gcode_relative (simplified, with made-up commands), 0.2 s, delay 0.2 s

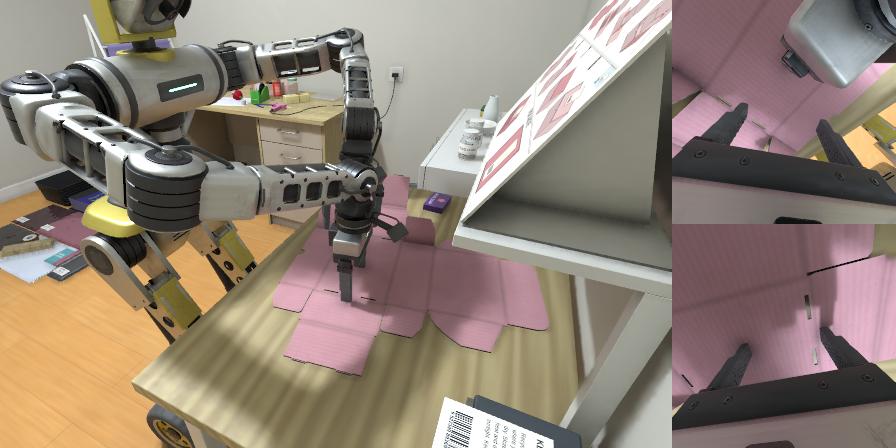R 485 -46 15, 1 0 -100, 9 -100 0, 95. L 437 64 71, -3 -12 -99, -82 -56 9, 96. Base. Camera 666 -561 473, -33 79 -52, 92 38 -1

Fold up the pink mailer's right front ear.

T1 G91 G1 X0.0 Y0.0 Z0.0 A0.0 B0.0 C0.0 S96.0
T2 G91 G1 X18.9 Y0.5 Z-18.7 A0.8 B-1.2 C-10.1 S95.7
